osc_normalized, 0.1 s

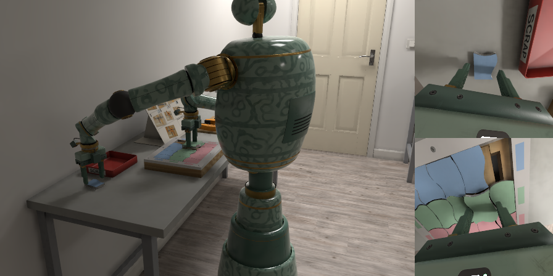R 401 -11 73, 1 -1 -100, 31 -95 1, 53. L 479 469 36, -1 -1 -100, -1 -100 1, 62. Base. Camera -836 1225 708, 64 -69 -33, -74 -67 -1

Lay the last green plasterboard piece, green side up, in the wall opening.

[0.001, 0.001, -0.014, 0.000, 0.000, 0.000, 0.20, -0.002, 0.002, -0.023, 0.000, 0.000, 0.000, -0.13, 0.000, 0.000, 0.000]
